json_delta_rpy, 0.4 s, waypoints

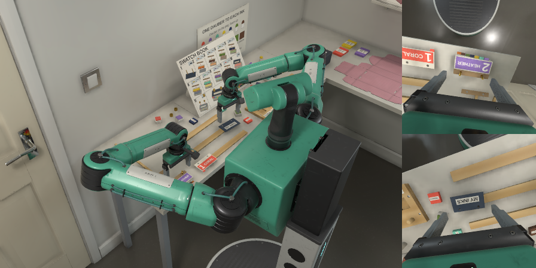R 473 -367 870, -1 0 -100, 21 98 0, 106. L 438 53 869, 0 0 -100, 11 99 0, 106. Base. Camera -286 839 2055, 45 -58 -68, -79 -61 0

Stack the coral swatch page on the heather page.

{"right": {"position": {"x": 0.2, "y": -0.5, "z": -0.3}}, "left": {"position": {"x": -7.9, "y": -76.5, "z": 18.8}, "rotation": {"roll": 0.0, "pitch": 0.0, "yaw": 0.5}}, "base": {"forward": 0.1, "left": 0.1, "turn_left": 0.0}}
